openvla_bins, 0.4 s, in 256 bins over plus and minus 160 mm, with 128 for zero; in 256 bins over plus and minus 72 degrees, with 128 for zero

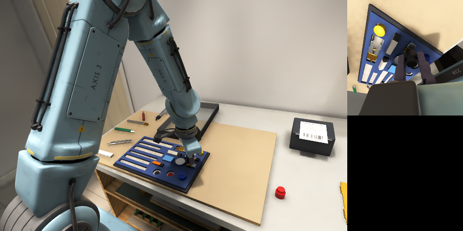R 51 133 647, 13 87 47, 25 43 -87, 23. Base. Camera 499, -12 -87 -48

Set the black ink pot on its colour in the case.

55 144 131 128 127 128 0 128 128 128
